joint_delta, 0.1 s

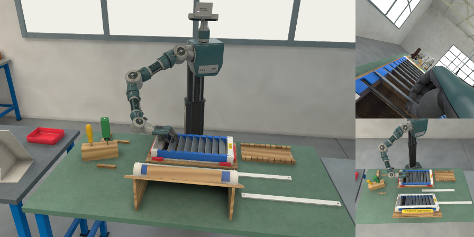R joints 36 67 -64 68 -22 69 64, 466 -310 63, 14 52 -84, 19 82 54, 0, tips 15 31 125, 21 44 118, 5 43 113, -13 68 122, -28 70 109. Torso joints 800. Base. Camera 1923 -677 926, -87 23 -43, 26 97 0

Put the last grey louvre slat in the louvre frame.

R498490499496497493497501t502518494i499495497m500493494r500500500l500500500 B500500500
